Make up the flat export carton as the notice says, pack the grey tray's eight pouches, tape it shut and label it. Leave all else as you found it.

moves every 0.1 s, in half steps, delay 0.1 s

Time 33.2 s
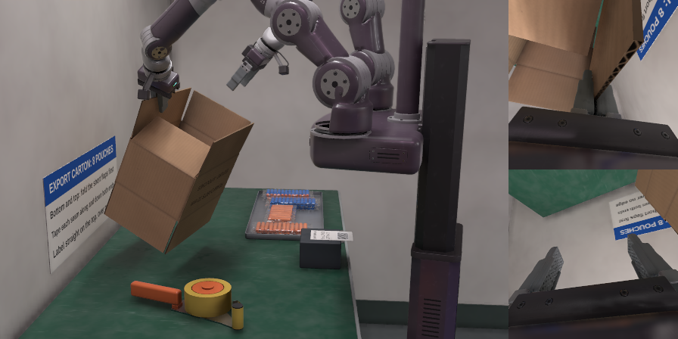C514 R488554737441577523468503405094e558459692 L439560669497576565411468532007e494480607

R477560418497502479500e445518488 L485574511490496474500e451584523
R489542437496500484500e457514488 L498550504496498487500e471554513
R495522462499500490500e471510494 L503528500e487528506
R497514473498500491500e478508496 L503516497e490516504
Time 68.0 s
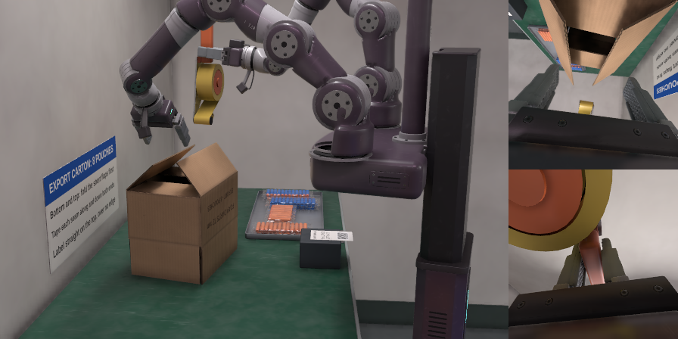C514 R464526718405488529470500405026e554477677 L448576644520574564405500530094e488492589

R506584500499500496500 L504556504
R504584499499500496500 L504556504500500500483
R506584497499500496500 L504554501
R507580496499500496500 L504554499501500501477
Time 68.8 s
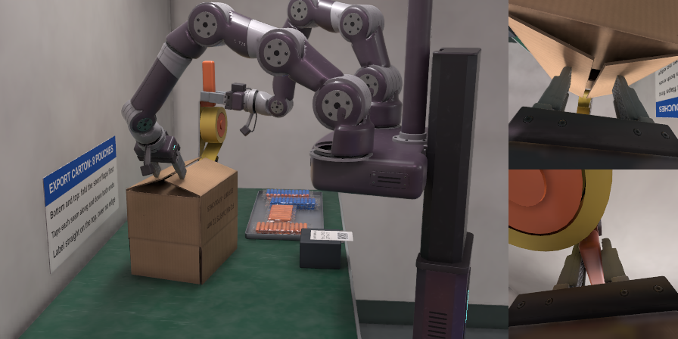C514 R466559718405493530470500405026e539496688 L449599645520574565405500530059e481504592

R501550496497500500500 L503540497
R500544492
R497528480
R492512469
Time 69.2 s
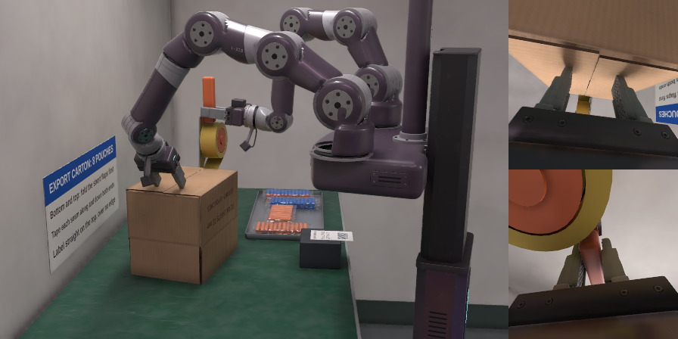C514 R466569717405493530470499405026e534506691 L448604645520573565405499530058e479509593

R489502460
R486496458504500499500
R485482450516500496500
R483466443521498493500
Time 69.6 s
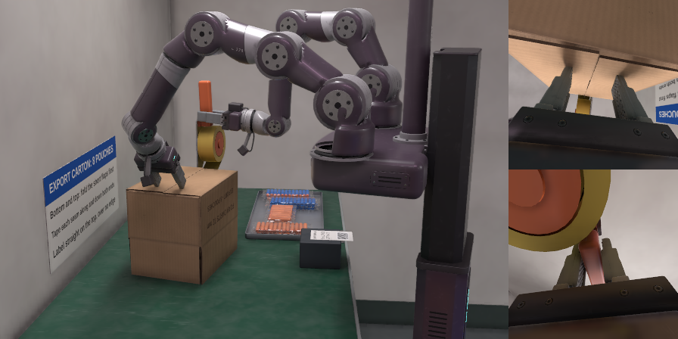C514 R463570710405494530470504405027e530507687 L448604645520573565405499530058e479509593

R482460439527498493500
R480462438530498493500
R479468436534498492500
R479472433535498490500
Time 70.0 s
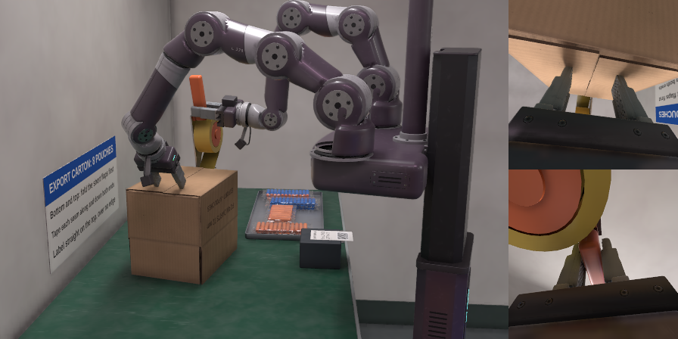C514 R460564698404494529471529409027e530501677 L448604645520574565405499530058e479509593

R480476432535498490500
R480480432535498490500
R479486433530498493500
R480496435524498493500
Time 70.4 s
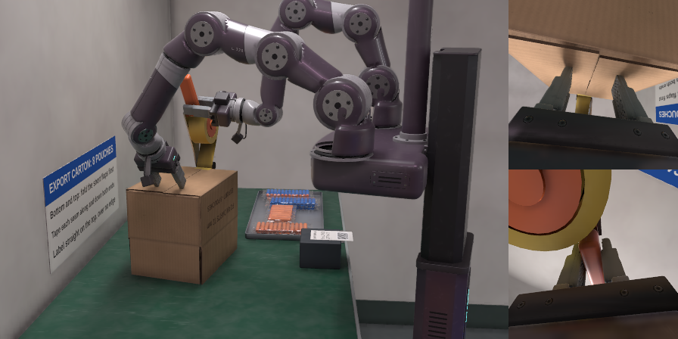C514 R456560685404494527475554420026e530497667 L448604645520573565405499530058e479509593

R480510438521500493500
R483516443517500494500
R490512462511498497500
hold
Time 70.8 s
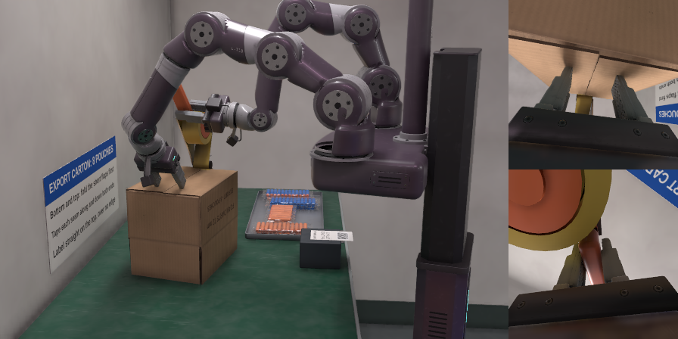C514 R452562673404495526477566428026e527499658 L448604645520573565405499530058e479509593

hold
R500500500
L503502494497498500492
R500502494 L499452479503496497500
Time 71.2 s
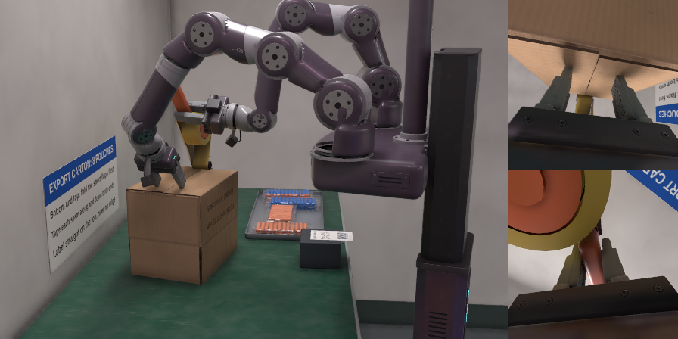C514 R452562672403495525478566429026e527500657 L448604645520573565405499530057e479509593

R499504490 L494392460510494496474
R499502482 L496360450514492497500
R499502479497500500500 L500364452511492497475
R499504479 L500374460508494497500
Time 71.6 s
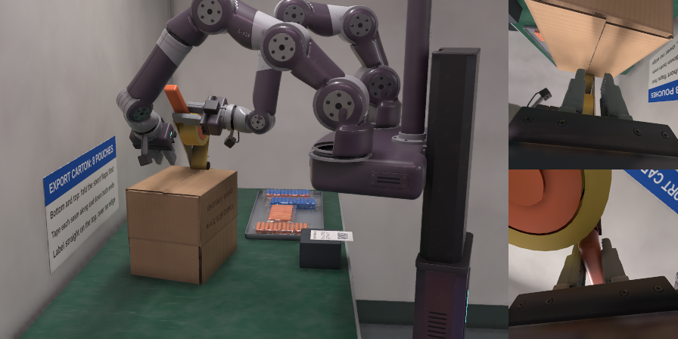C514 R451563670403495525478567430026e527500656 L448584637518568571403500525011e483498586

R496504479500500500500 L500382466504494499500
R494504477 L503388472500494500500
R494506472500500500500 L506388475497494500500
R493512462506500497500 L509392475492492500500
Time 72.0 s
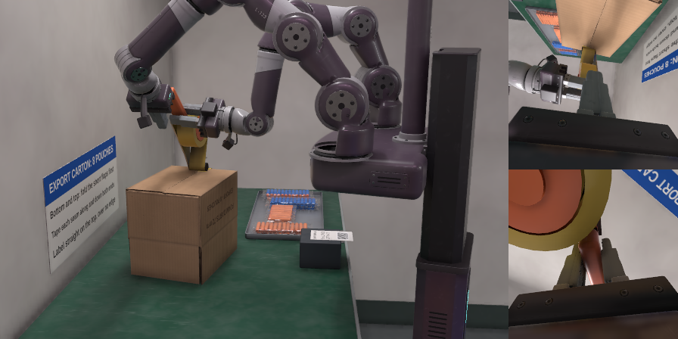C514 R449563665403495525478569431026e526501653 L447560630515567573402499520000e493484579

R489518449513500496500 L510400476489492500500
R483526438518500493500 L511420480487494501500
R480534432523500492500 L513446487487494501500
R480538429527500490500 L516476501487494501500
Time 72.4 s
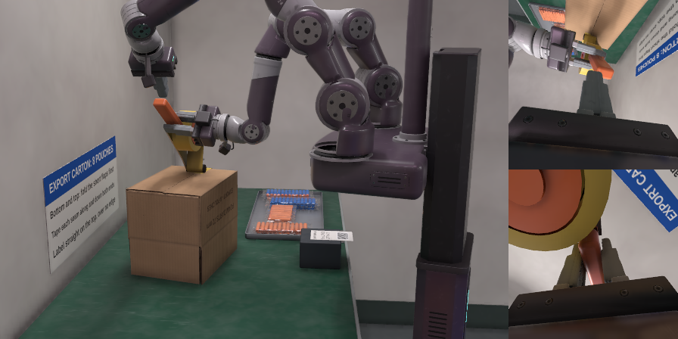C514 R446568654403496525481579442026e524505646 L449542625510572568401500515000e505475576

R482540428525500492500 L517500514489492503500
R482538428524498493500 L523518528489492503500
R482534428521498493500 L527528538487494501500
R480530424517500494500 L527534544489494500500
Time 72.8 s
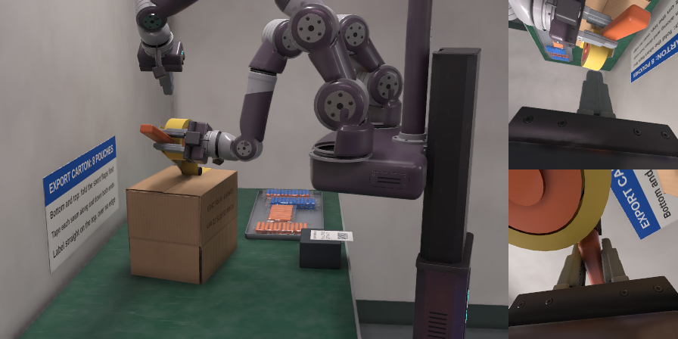C514 R441576639403497524487591461026e521513635 L452544629506578562400500510000e511472578

R478530418517500494500 L525538545493492501500
R478530412517498494500 L525548548
R476528411517498494500 L527558550
R478522415513498496500 L527568552
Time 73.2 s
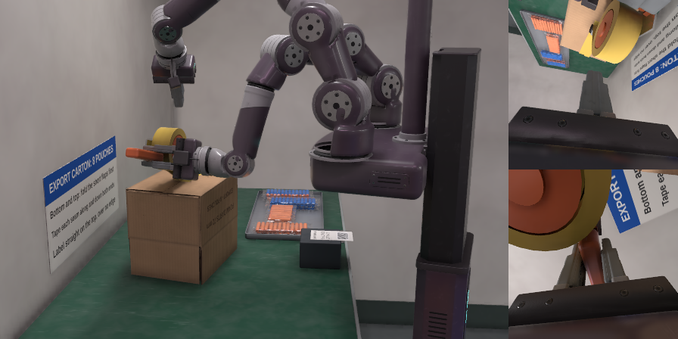C514 R436583622403498524492596475026e520522624 L457553639503581559400500506000e512472583

R479516422508498497500 L522576554
R483508432 L521580550500500500500
R485500442 L520580542
R487496448 L518578535497500500500
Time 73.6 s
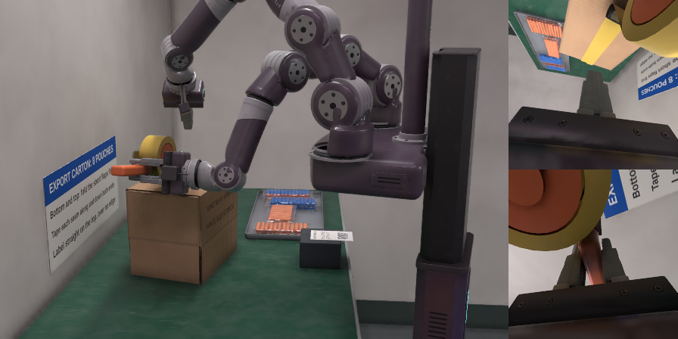C514 R431587606403499523494598482026e520531616 L461569649504581559400500506000e507477590

R487496450496500501500 L514576528493500501500
R489498452 L510574524492500503500
R489498455 L510574521489500503500
R490498459 L508572517484500501500
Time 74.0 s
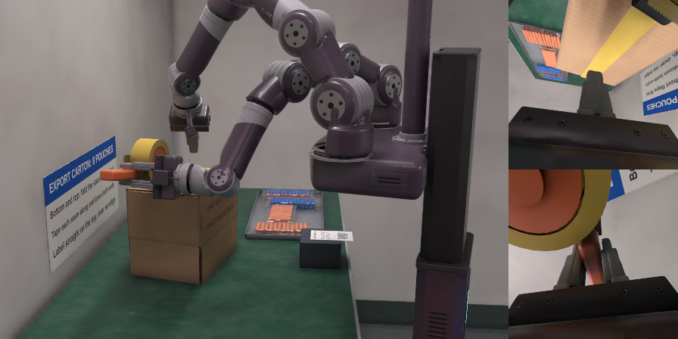C514 R428587596403499524494598482026e521536611 L463586655503584554400500506000e501485598

R492496463 L506570511484500501500
R493498467 L504564507490500501500
R496502473 L503556503
R497510483 L503544500
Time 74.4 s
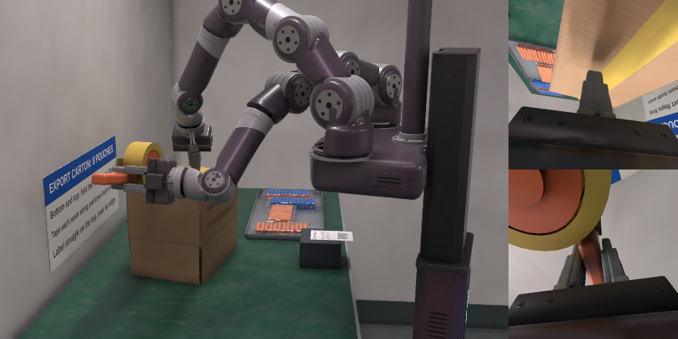C514 R425587588403499523494598480026e522542607 L464600657503588547400500506000e497493605

R500512492 L503530500
R504512504 L504516501
R507508513 L504508501
R506508517
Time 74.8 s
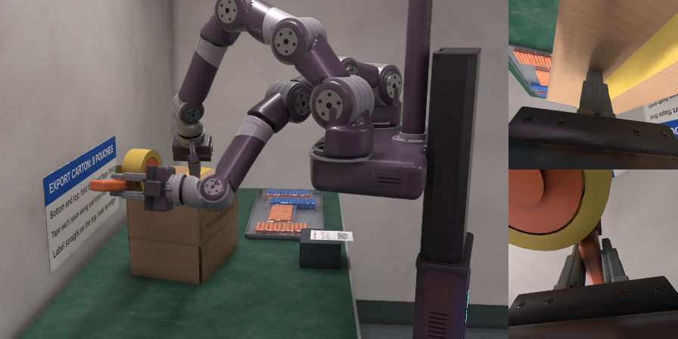C514 R425590586403498523494598479026e522547607 L464605657502588547400500506000e495497607

R503514514504502499500
R504526513
R504530513
R506534514
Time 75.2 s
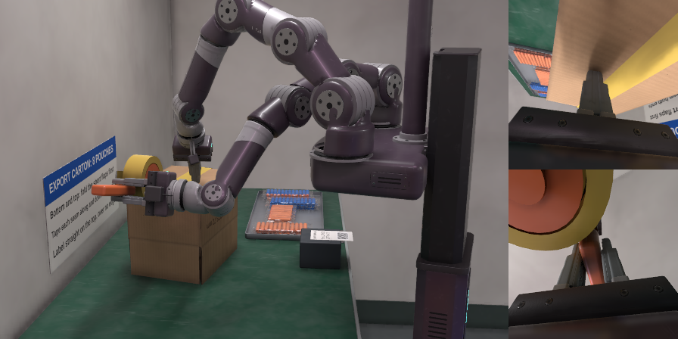C514 R425594587403498523493597478026e522549607 L464605657503588548400500506000e495497607

R506534514
R506522514
hold
R504500510
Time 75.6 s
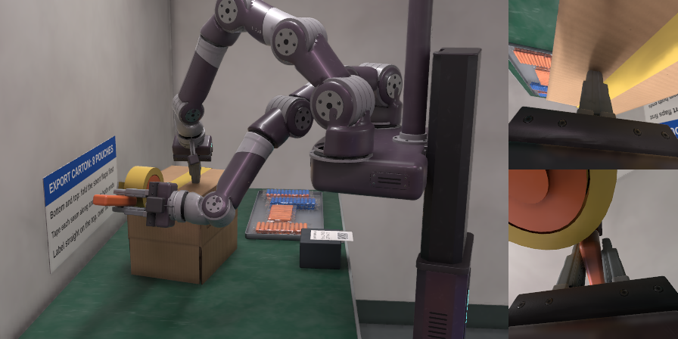C514 R426599588403498524493597478027e522555608 L464605657503588548400500506000e495497607

hold
L504500501
L504466501
L503424500
L500390492501500501500
L500378477503500500500
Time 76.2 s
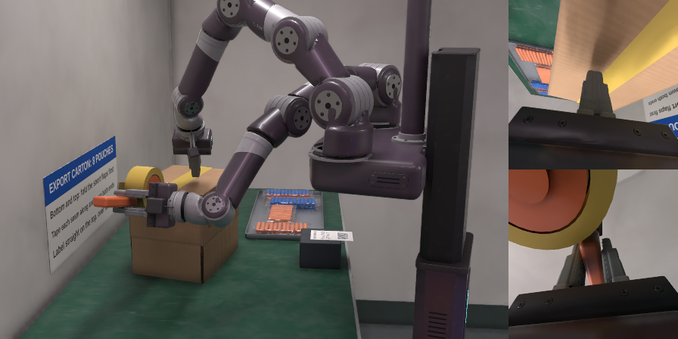C514 R425600589403499524494598480027e522555608 L464598657503588547400500506000e498492605

L496374459504500499500
R503494503500500500500 L490372445507500499500
R504478513490500504500 L487374436507500499500
R508460523479500507500 L487376431507500499510
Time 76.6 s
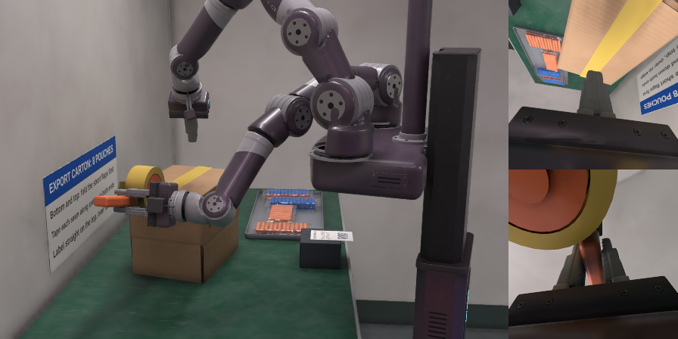C514 R426600589403499524494598480027e522555608 L463573649502586550400500505000e507478593

R513448530473500510500 L486388418508498500509
R513448533470500510500 L485404402510494499511
R510448530470500510500 L479428385510490499500
R510448530472500508500 L473452374508488500522
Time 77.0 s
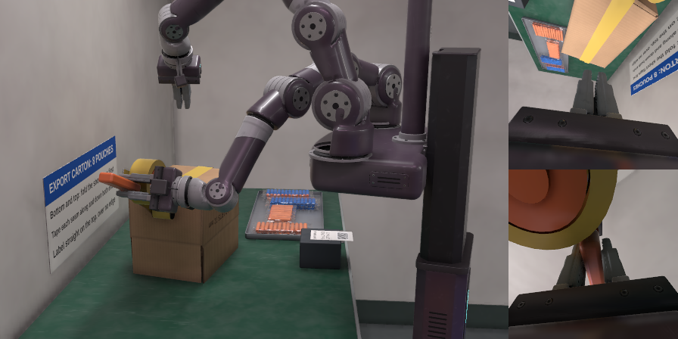C514 R428591594403497524488591461027e522543610 L459550632501583556400499503012e516470580

R511452534473502510500 L471474366507486501500
R514456540473502510500 L471488363507486501515
R515462544472500511500 L472492364507484499500
R515464547470500510500 L472492364506484500515
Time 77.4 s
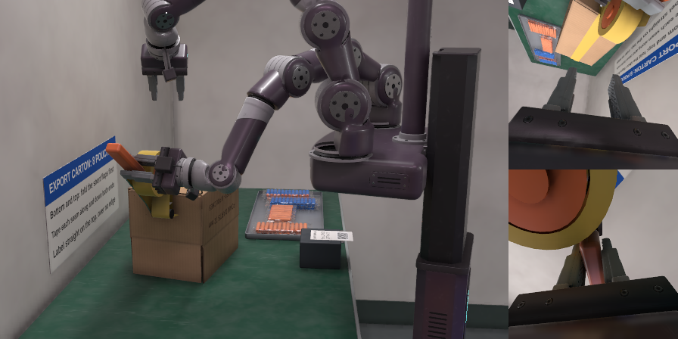C514 R430582601403496525482580442027e522532613 L452544605495579562400499494049e518468570

R515466550472502508500 L471494363507484501500
R517466548473502510500 L471494363507484501515
R517466548473500510500 L472494361507484501500
R515468541475500508500 L472494361507482501515
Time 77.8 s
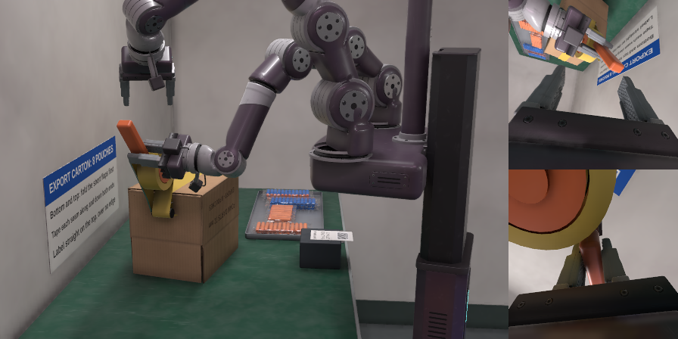C514 R432576610403495526477563426027e523523618 L446543577488575565402499483079e513471558

R506474511484502507500 L471494363507482501500
R493484476 L473494371507484501500
R486486446 L483498415504490501500
R483484435504498499500 L494498466
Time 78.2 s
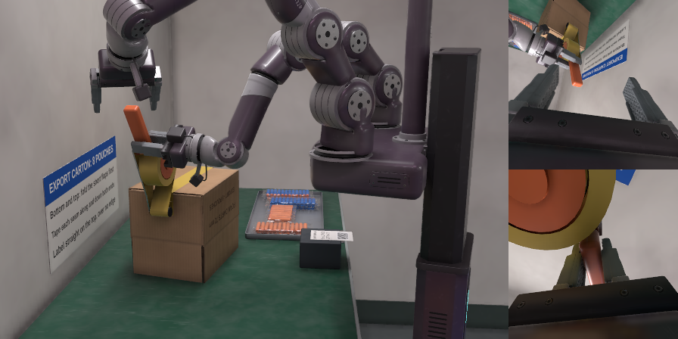C514 R433571613404494527474552419027e524520619 L439541549480571568404500471094e506479544

R486462441506498497500 L503496497
R490436453
R493416462504500499500
R494410466506500500500
